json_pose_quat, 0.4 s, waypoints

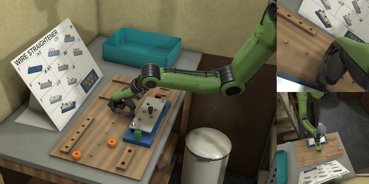R 535 -330 16, 0 0 -100, 86 -50 0, 13, tips 18 27 107, 18 66 108, 6 43 74, -10 40 66. Base. Camera 569 703 808, -8 -83 -55, -100 8 2
{"arm": {"position": [0.535, -0.330, 0.016], "rotation": [0.001, -0.867, -0.499, 0.002], "gripper": 0.013, "thumb": [0.018, 0.027, 0.107], "index": [0.018, 0.066, 0.108], "middle": [0.006, 0.043, 0.074], "ring": [-0.010, 0.040, 0.066]}, "base": [0.000, 0.000, 0.000]}

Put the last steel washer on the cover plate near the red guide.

{"arm": {"position": [0.534, -0.330, 0.005], "rotation": [0.000, -0.866, -0.500, 0.001], "thumb": [0.017, 0.027, 0.107]}}
